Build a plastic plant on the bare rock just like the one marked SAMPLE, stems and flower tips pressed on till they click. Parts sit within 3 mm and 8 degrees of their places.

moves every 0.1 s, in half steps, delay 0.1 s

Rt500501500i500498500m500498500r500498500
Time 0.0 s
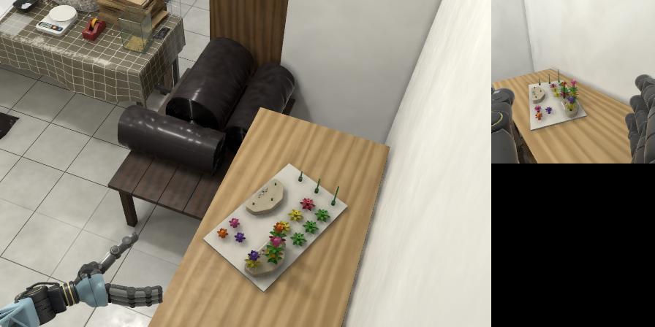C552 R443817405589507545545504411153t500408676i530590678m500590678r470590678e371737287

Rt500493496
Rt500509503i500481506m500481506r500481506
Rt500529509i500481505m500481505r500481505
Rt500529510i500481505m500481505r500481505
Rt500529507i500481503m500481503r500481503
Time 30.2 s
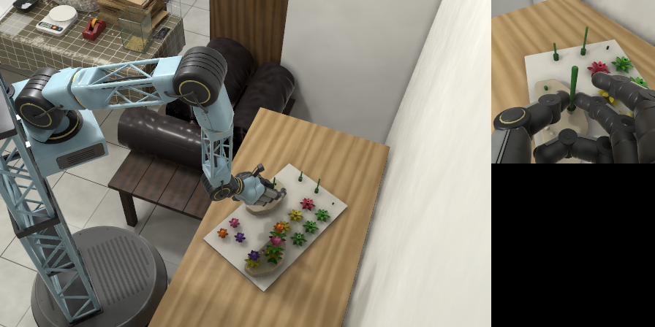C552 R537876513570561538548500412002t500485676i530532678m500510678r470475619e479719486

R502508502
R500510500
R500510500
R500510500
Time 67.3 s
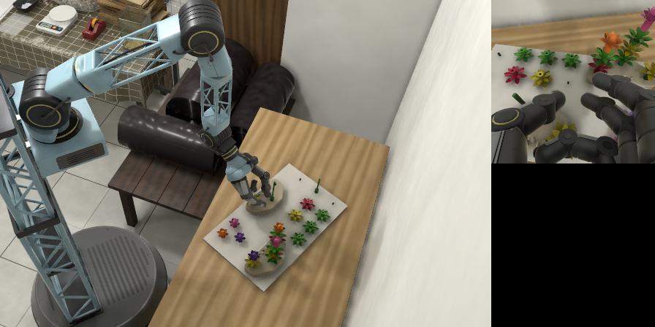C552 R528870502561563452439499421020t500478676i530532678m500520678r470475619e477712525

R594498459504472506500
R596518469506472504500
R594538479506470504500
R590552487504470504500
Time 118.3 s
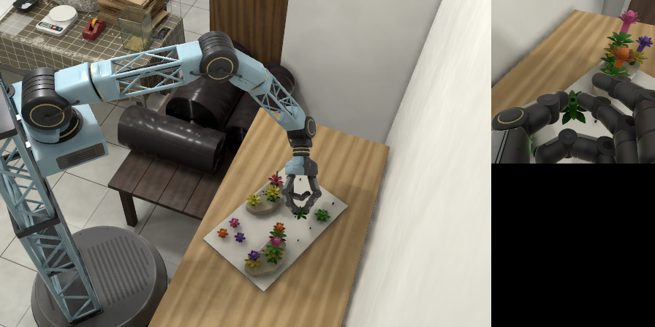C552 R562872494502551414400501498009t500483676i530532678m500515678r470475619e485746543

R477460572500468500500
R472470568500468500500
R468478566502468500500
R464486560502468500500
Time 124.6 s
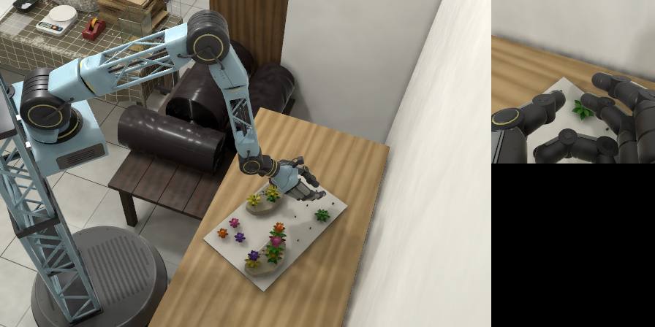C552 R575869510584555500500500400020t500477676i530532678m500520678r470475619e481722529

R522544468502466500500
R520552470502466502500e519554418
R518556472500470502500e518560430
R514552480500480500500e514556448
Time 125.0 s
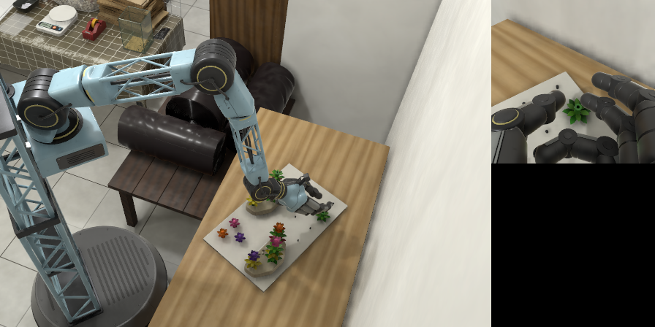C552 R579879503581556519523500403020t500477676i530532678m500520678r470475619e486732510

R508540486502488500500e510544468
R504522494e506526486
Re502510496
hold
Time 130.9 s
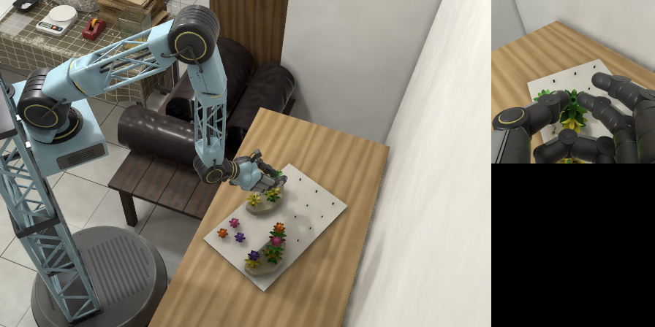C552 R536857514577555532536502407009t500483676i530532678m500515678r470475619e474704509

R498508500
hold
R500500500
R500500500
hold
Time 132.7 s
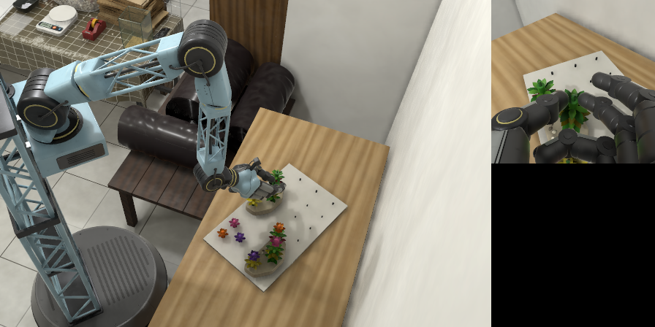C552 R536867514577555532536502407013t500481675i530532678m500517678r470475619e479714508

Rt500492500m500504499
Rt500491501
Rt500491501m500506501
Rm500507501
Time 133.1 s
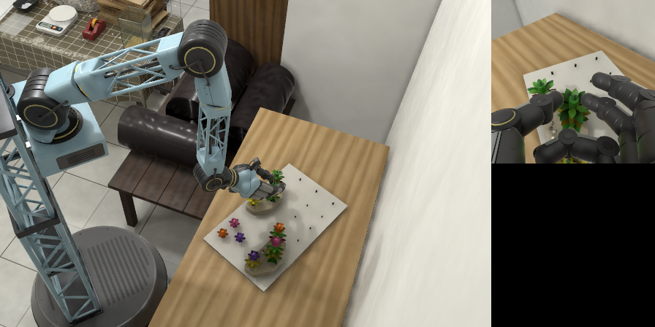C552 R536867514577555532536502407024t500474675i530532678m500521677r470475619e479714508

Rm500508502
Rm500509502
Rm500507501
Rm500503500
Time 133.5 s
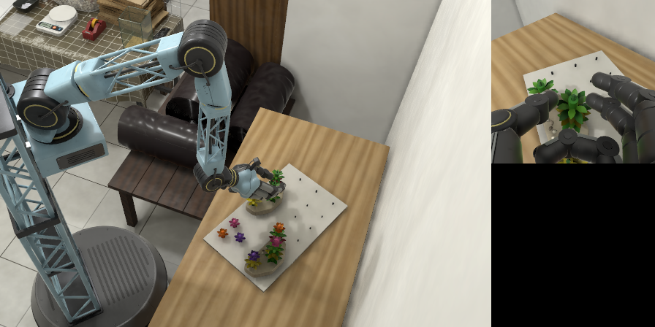C552 R536867514577555531536502407038t500468676i530532678m500529679r470475619e479714508

Rm500500499
R500492500
R498486498
R482478484500494500500e490480492
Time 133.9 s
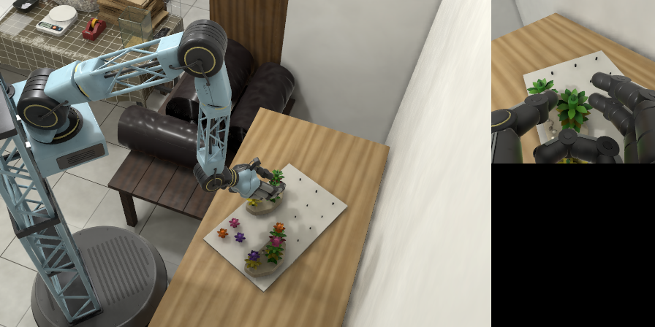C552 R536866514577555532536502407040t500468676i530532678m500531678r470475619e479714508

R462480466498488502500
R444500448498484504500
R434522440498480504500
R430538436498478504500e514538442
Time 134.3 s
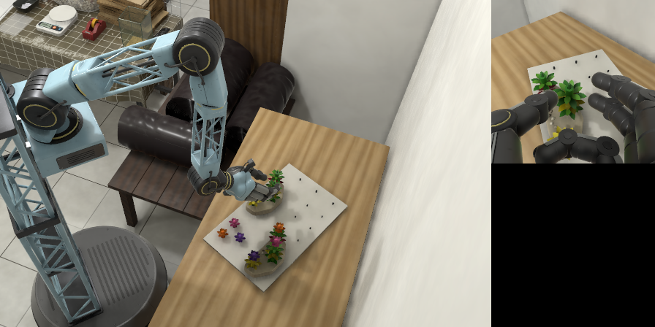C552 R529863508574556536543502410040t500468676i530532678m500531678r470475619e477711503

R430546438498478502500
R432550440498478502500
R432550438498478504500
R432548438498478504500
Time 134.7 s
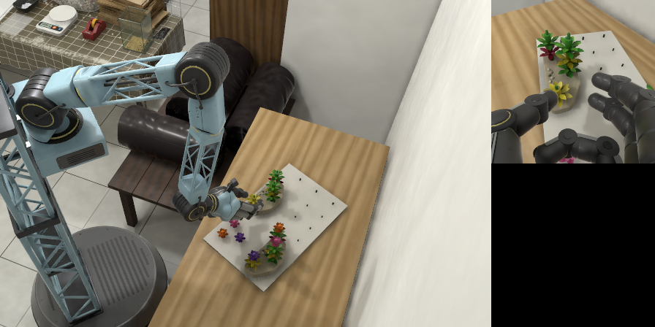C552 R514872495567558546556501417040t500468676i530532678m500531678r470475619e480720490

R432544440498476502500e508556448
R434540440496478502500e506554454
R440534444498480502500e502548454
R452526458498484500500e500538464
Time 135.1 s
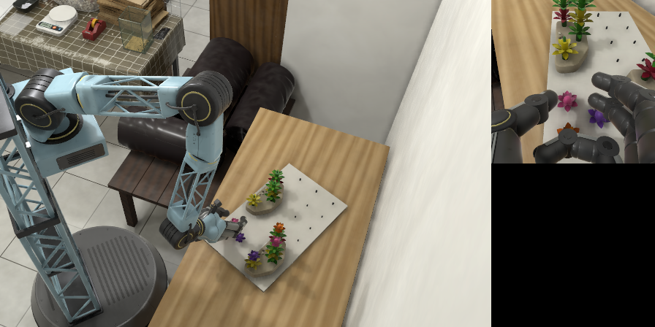C552 R501881484559560554568500426040t500468676i530532678m500531678r470475619e482732479

R466518470498490500500e500528476
R482508486
hold
hold
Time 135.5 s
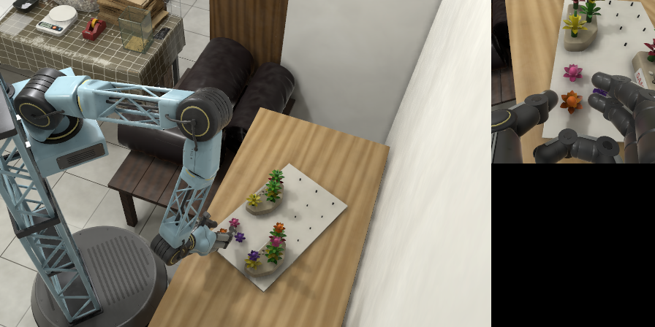C552 R491886475553561559575499433040t500468676i530532678m500531678r470475619e482738473

hold
R504510504
R506520508
R508528510
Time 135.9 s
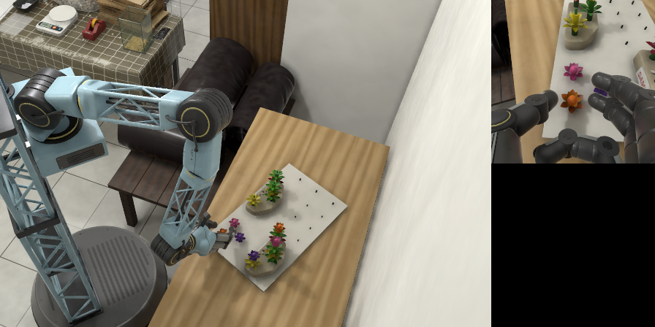C552 R492888476553561559575499433040t500468676i530532678m500531678r470475619e482739473

R506528508
R504522506
R502512502
R500506502
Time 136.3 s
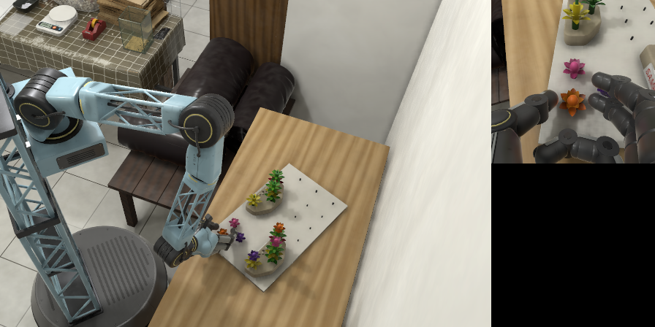C552 R493893477553561559575499433040t500468676i530532678m500531678r470475619e483744473

hold
R500500500
hold
Rt500508500m500492500
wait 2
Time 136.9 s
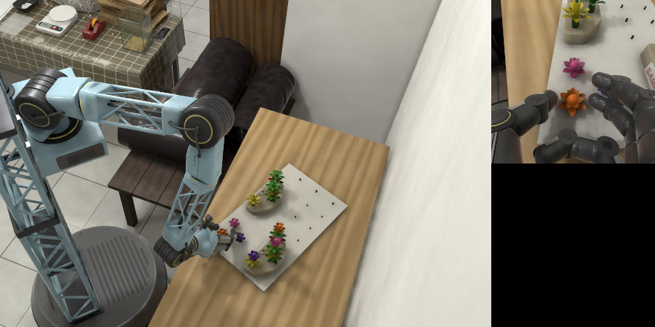C552 R493893477553561558574499433038t500468676i530532678m500530678r470475619e483744473

hold
Rt500503500m500497500
Rt500504500m500495500
Rt500505499m500493499
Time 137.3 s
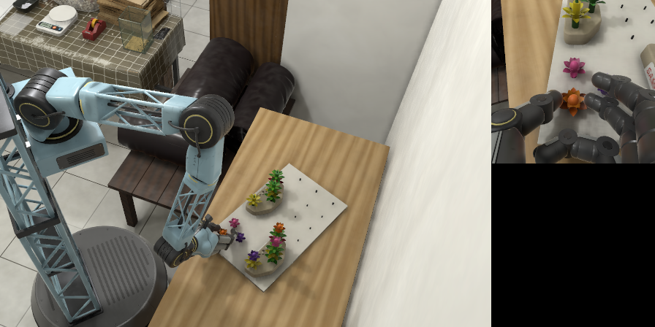C552 R493893477553561558574499433028t500474676i530532678m500525678r470475619e483744473

Rt500505499m500491498
Rt500506498m500490497
Rm500489496
hold
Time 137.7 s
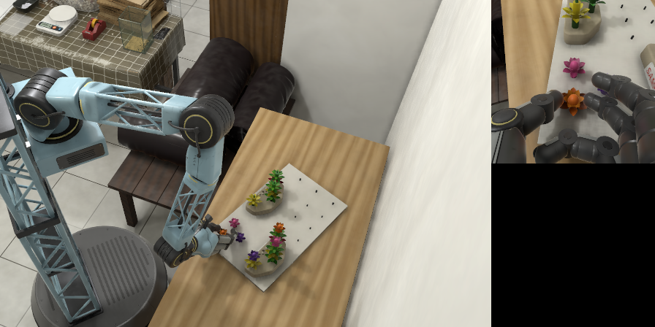C552 R493893477553561558574499433026t500475676i530532678m500524679r470475619e483744473

hold
R500490500
R500480500
R500470500
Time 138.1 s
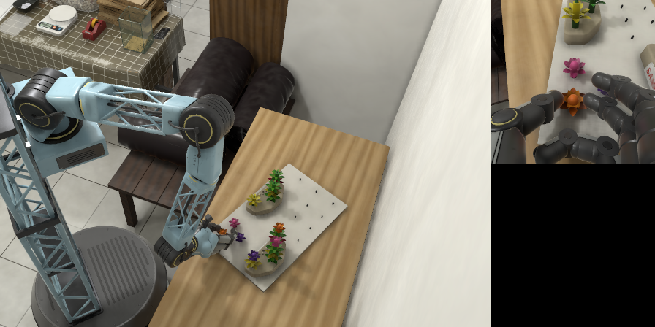C552 R493893477553561558574499433025t500475676i530532678m500523679r470475619e483744473

R502464504500502500500
R510460518500510500500
R522456534500520500500
R532456550500526500500e496444548
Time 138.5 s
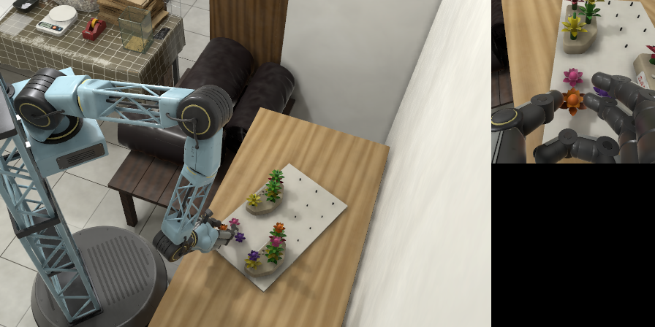C552 R494885479555561557572499431025t500475676i530532678m500523679r470475619e482736475

R536456558500530500500
R538458562500532500500
R540458562500532500500
R542460566498532500500
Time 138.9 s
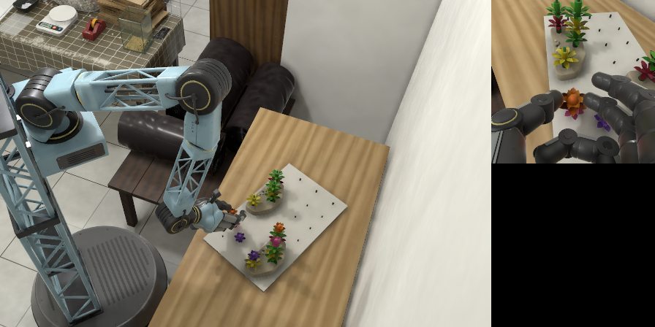C552 R502876490565562544556500417025t500475676i530532678m500523678r470475619e480723486

R544462568498532500500e489450584
R546466570498532498500
R548468570498532498500
R552472568500534500500
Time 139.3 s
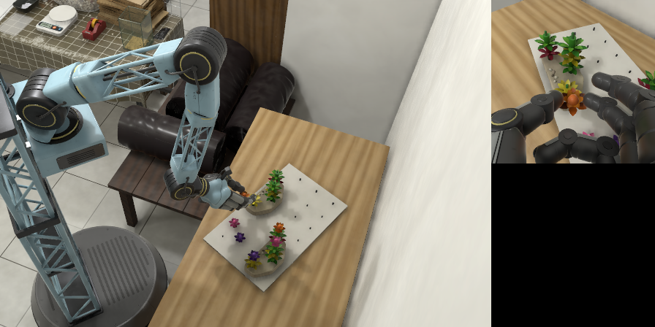C552 R510869502573562529538499407025t500475676i530532678m500523678r470475619e478712502

R552476568500534500500
R552480566498532500500e479474600
R554484564498532500500
R554490560498532500500
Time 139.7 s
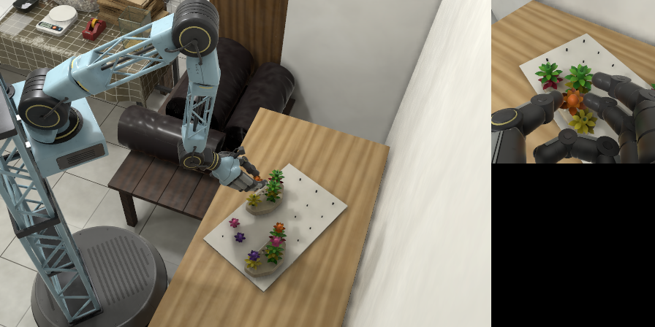C552 R523863517578562509512499401025t500475676i530532678m500523678r470475619e474705520

R554494554498534500500
R552498548498532500500
R546502544498528500500
R538506532498522500500
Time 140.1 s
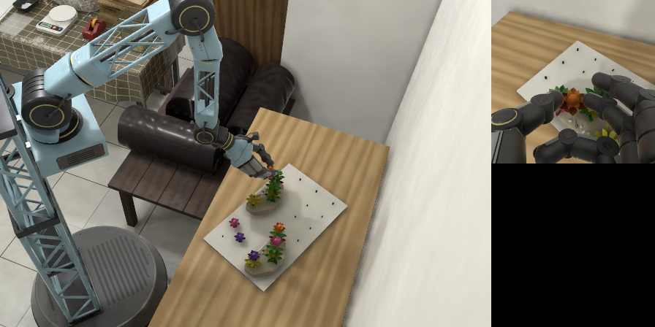C552 R534861529578562490488499401025t500475676i530532678m500523678r470475619e470703538

R530506520498516500500
R518504510498508500500
hold
hold
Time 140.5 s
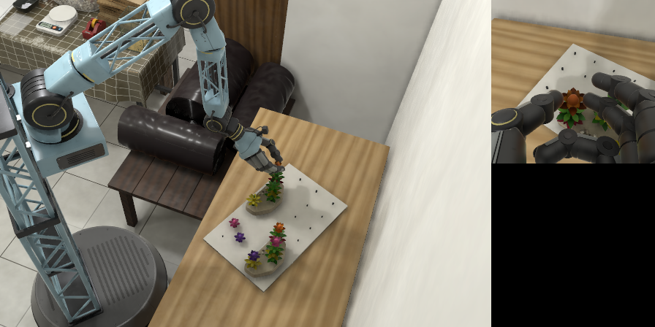C552 R540862533576562480477498403025t500475676i530532678m500523678r470475619e468706546

hold
hold
hold
R500500498
hold
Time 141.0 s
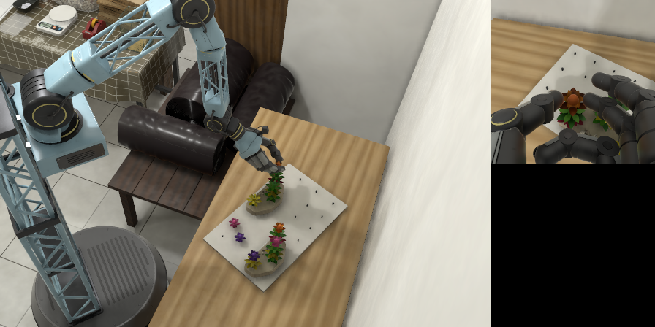C552 R540862534576562480477498403025t500475676i530532678m500523678r470475619e468706547

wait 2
R500502498
R502504498502500500500
R502506498
R500506500
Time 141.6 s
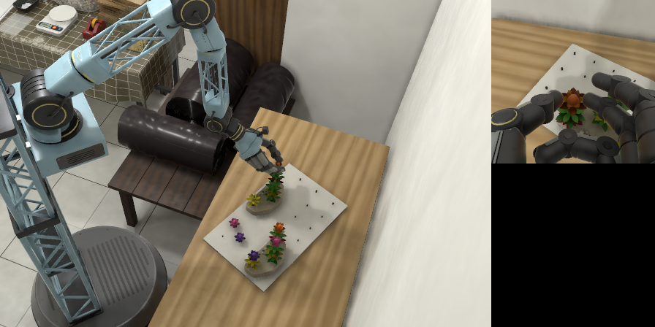C552 R540863533576562480476498403025t500475676i530532678m500523678r470475619e469706546

R500506502
R500506502
R500506500
hold
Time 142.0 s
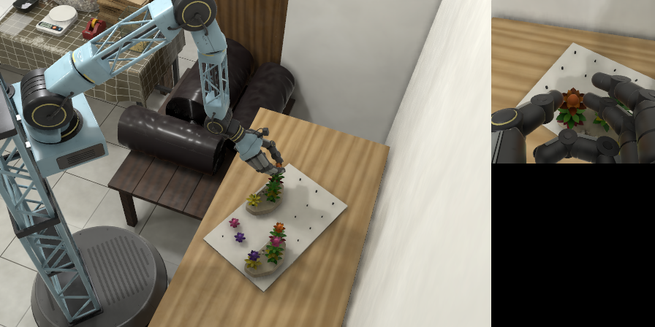C552 R540864533576562481476498403025t500475676i530532678m500523678r470475619e470707546

Rt500501500m500499500
Rt500501499m500499499
hold
Rt500506498m500490498
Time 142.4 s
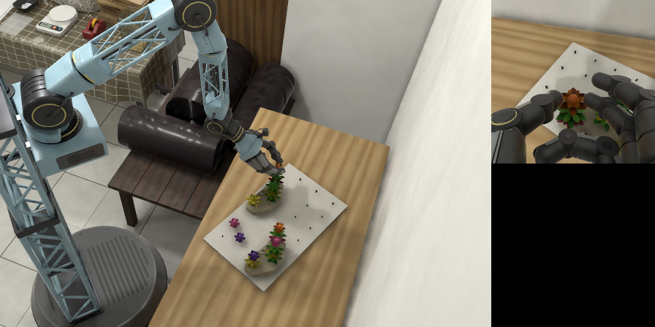C552 R540865533576562481477499403027t500474676i530532678m500524679r470475619e470708546

Rt500509498m500488499
Rt500511498m500489500
Rt500513498m500488499
Rt500514497m500485496
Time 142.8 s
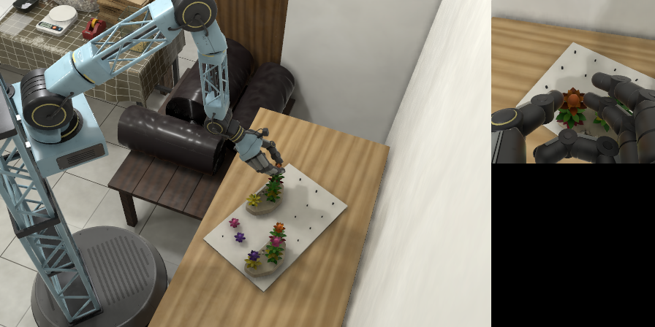C552 R540865533576562481476499403025t500476676i530532678m500524680r470475619e470708546

Rt500514497m500483495
hold
hold
hold
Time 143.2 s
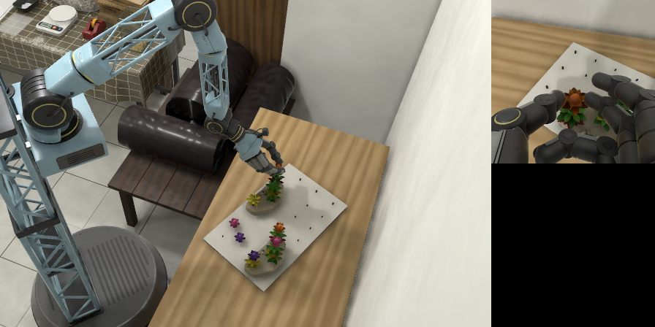C552 R540865533576562481477499403024t500478677i530532678m500525681r470475619e470708546

hold
R500508498
R500512498
R500516498t500498498
R500516498500500502500t500498497
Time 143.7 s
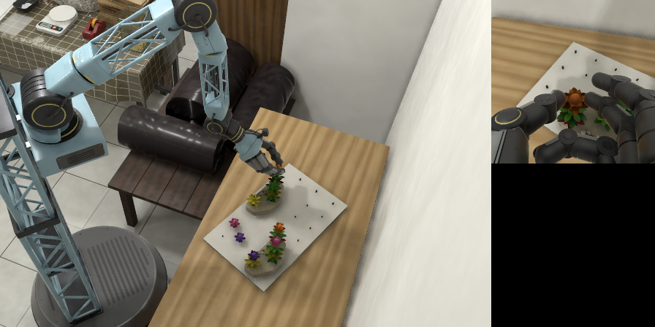C552 R540865533576562481477499403024t500478677i530532678m500525681r470475619e470708546

R500516498t500498495
R502514500t500502495
R500510502t500507496
Rt500512498
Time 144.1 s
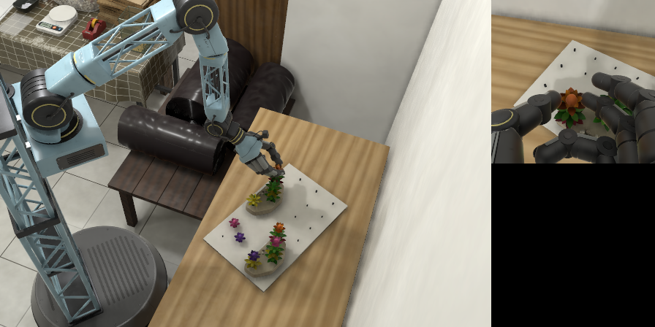C552 R540867533576562481476498403025t500472674i530532678m500520680r470475619e471710546

R500502504
R500500502
R502500502
hold
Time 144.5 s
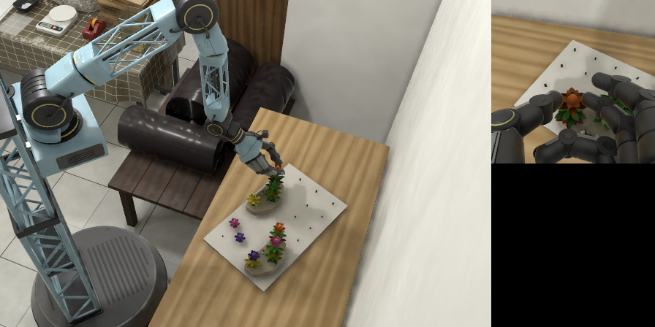C552 R540867533576562481476498403024t500475675i530532678m500522680r470475619e471710546

Rm500485495
hold
Rt500492500m500508500
Rt500487500m500511500
Rt500482499
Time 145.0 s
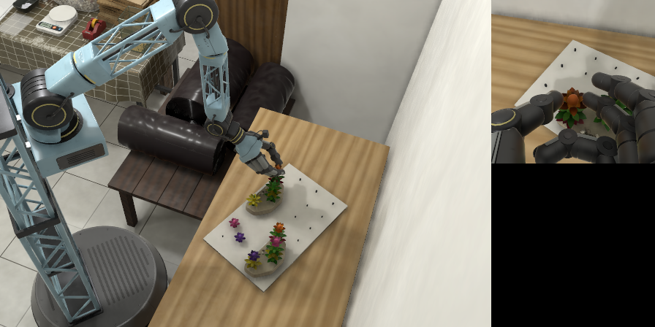C552 R540867533576562481477498403024t500475675i530532678m500522680r470475619e471709546

Rt500491500m500509500
Rt500500501m500501499
Rt500506501m500498498
hold
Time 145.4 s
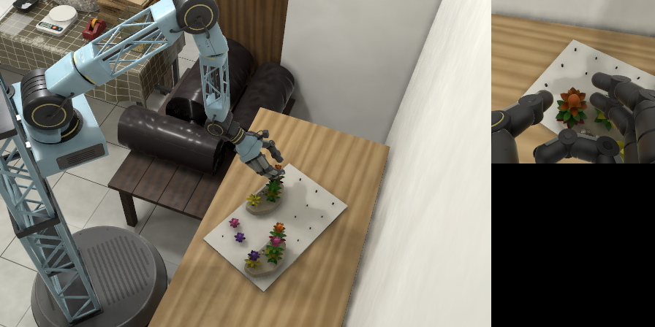C552 R540867533576563481477499403049t500462675i530532678m500534680r470475619e471710546

hold
hold
hold
R500486500
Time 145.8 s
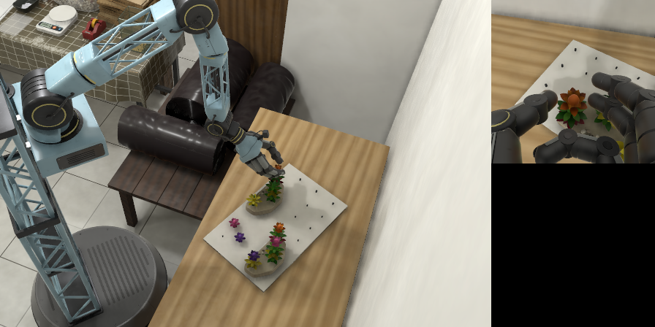C552 R541867533576563481477499403041t500467676i530532678m500530679r470475619e471710546

R496470496
R482462482e482464490
R464468466500498500500e486466478
R448490448e502484464
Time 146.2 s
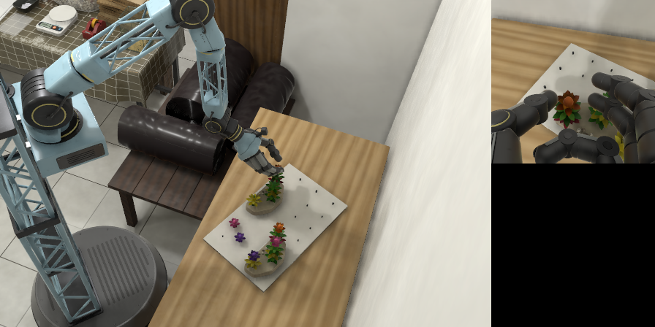C552 R539862532576562481477499403040t500467676i530532678m500530679r470475619e468705545

R438514434502496498500e518508456
R434534430
R436546432
R438552434
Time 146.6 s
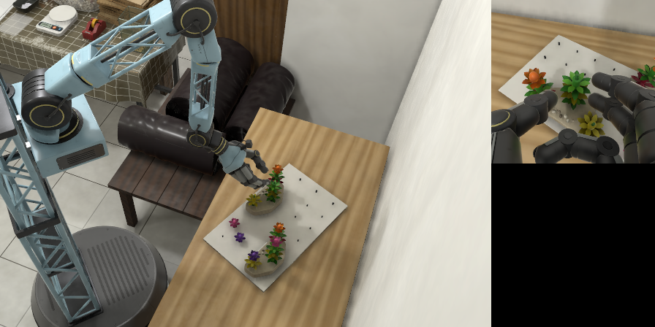C552 R525864517577562483479500402040t500467676i530532678m500530679r470475619e471705536

R440556434
R440558434
R440556434
R442552438e534580460
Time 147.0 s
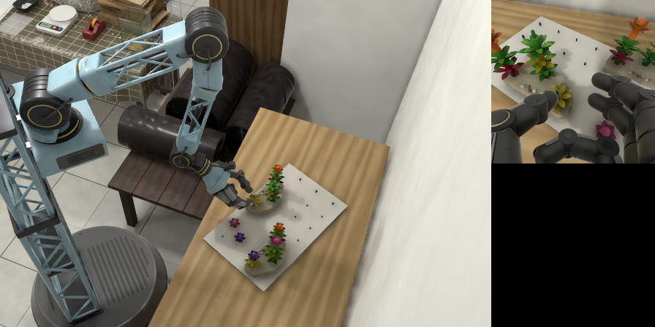C552 R512877503577562483479499402040t500467676i530532678m500530679r470475619e480719527

R446546442e530574462
R456536454e522560468
R470524468e512544476
R484512484e506522488
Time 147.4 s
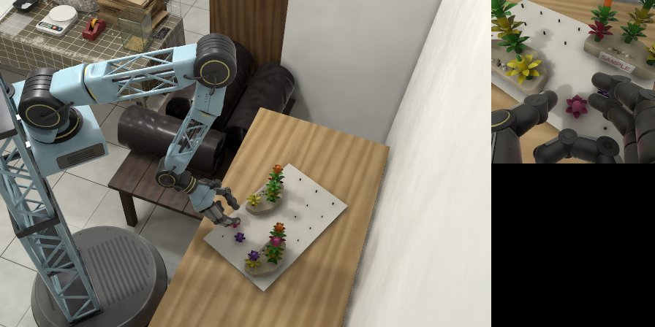C552 R501885492577562483479500402040t500467676i530532678m500530679r470475619e486734519

R496502496500500500500e502504496
hold
R500500500
R500502500
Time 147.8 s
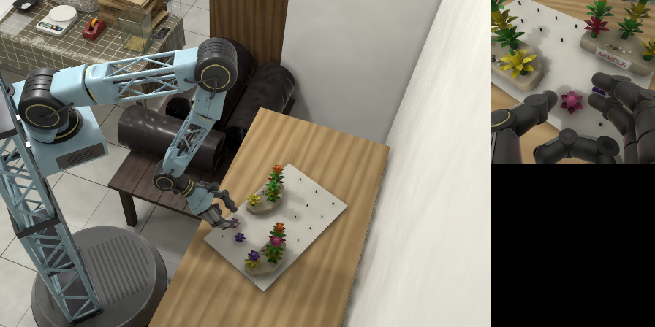C552 R500886491577562483479500402040t500467676i530532678m500530679r470475619e487736517

R504510500
R510518498
R512526498500498500500
R510528500
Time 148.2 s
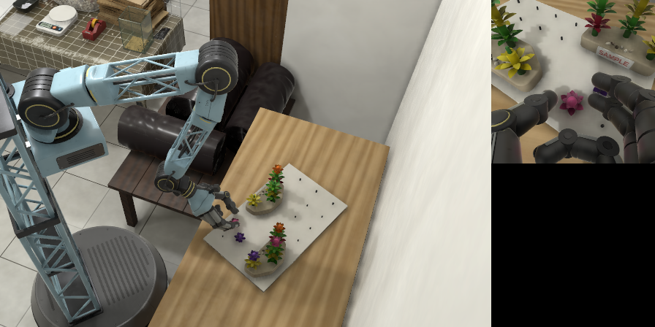C552 R501889491577562483479500402040t500467676i530532678m500530679r470475619e487738517

R506520500
R502512500
R500506500
hold
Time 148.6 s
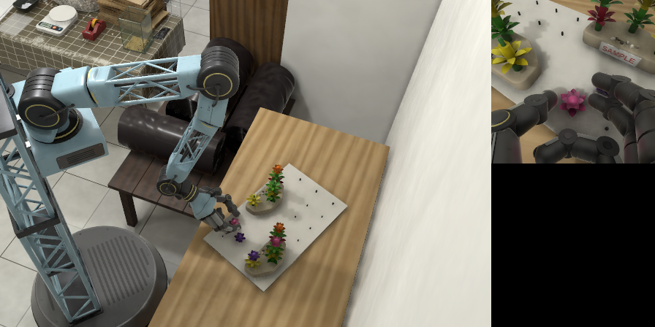C552 R503893491577562484480500402040t500467676i530532678m500530679r470475619e489742516

hold
R500500500
hold
Rt500508501m500492500
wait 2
Rt500504500
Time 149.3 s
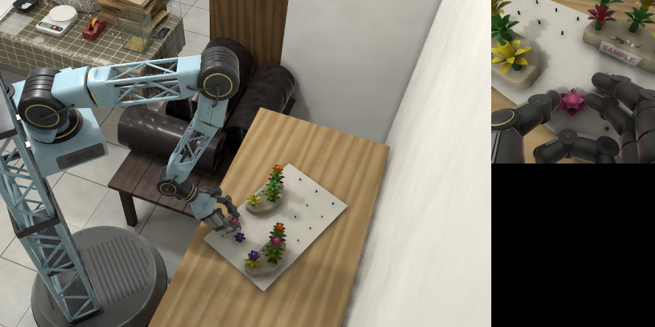C552 R503893491577562484480500402029t500473676i530532678m500524679r470475619e489743516

Rt500503499m500497499
Rt500504498m500496498
Rt500506498m500494498
Rt500506498m500493497
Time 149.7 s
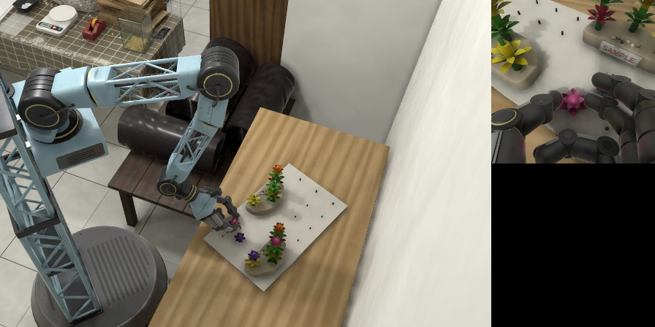C552 R503893491577562484480500402027t500475676i530532678m500524678r470475619e489743516

Rt500506498m500491497
Rt500506498m500490497
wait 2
R500490500
R500480500
R500470500e492470506
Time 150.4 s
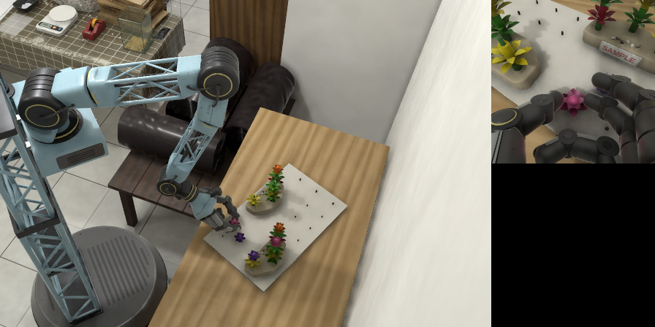C552 R503892491577562484480500402025t500475676i530532678m500524678r470475619e488742516

R504464502e488464510
R520454514
R538446526500502500500
R552440536
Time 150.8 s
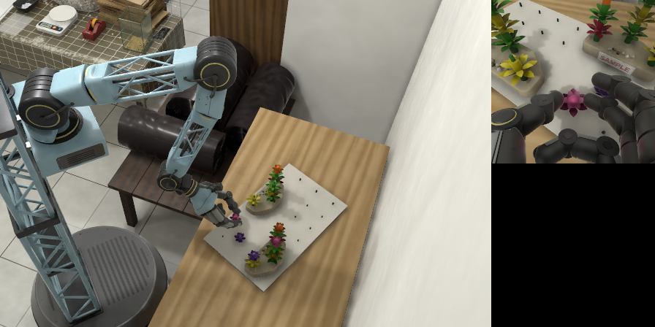C552 R504885492577562484480500402025t500475676i530532678m500524678r470475619e486733518

R558438542498502500500
R560438542498504500500
R562438544e458422540
R562438544498504500500
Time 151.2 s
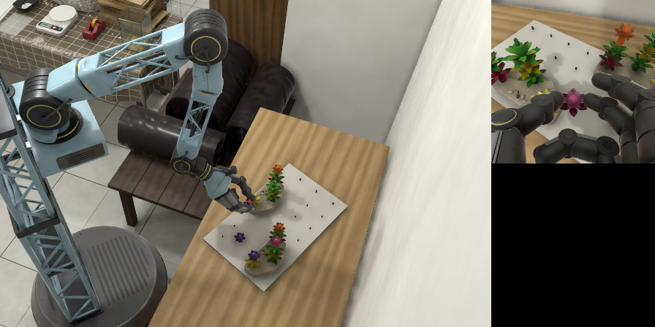C552 R516872500577561482478499402025t500475676i530532678m500524678r470475619e479716524

R560440544
R560446544498502502500
R556454542496502502500
R546470538
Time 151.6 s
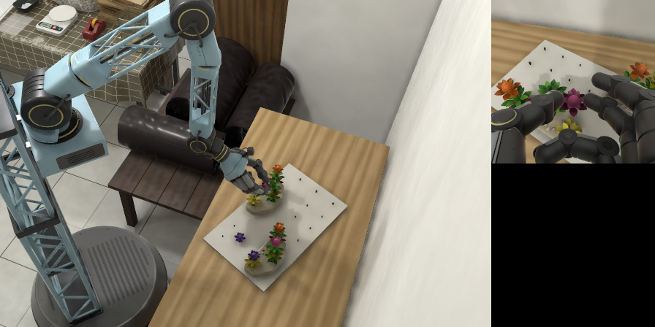C552 R528861508576561480476498403025t500475676i530532678m500524678r470475619e470702532

R532486530
R516496514
R506498502
hold
